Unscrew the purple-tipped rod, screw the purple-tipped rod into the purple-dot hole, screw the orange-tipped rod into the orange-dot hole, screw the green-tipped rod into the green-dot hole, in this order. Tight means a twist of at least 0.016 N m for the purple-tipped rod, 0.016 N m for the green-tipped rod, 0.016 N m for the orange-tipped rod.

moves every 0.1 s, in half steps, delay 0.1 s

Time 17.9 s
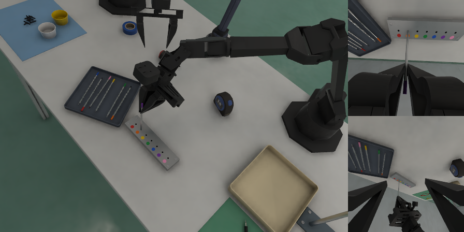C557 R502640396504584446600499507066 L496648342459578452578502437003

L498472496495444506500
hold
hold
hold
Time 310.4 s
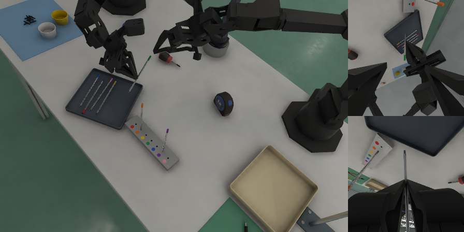C557 R491647372564575485497522597004 L507621376430570514439452436066

L482488497502500507460
L474500498502500507463
R498488499 L469516501
L465526503502500507500
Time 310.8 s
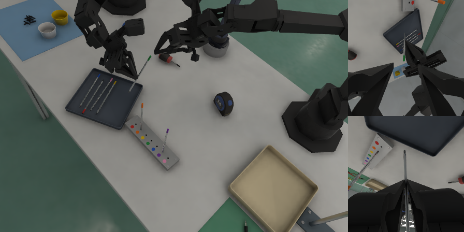C557 R491647372564575485497522597004 L505623376430570515439452436034

L461530505504502505500
L460528510
L460524513504502508500
L460518513
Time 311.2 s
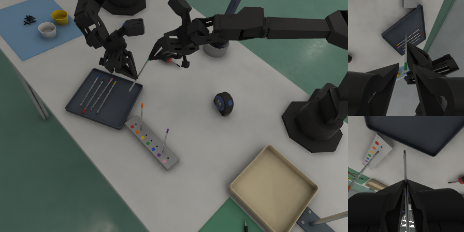C557 R491647372564575485497522597004 L501629377430570516439453436024

L462512514
L463504512
L467500510
L474492508
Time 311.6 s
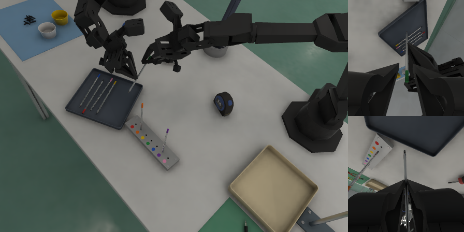C557 R491647372564575485497522597004 L496635378429569517439453436024

L480486507
hold
L490478503
hold
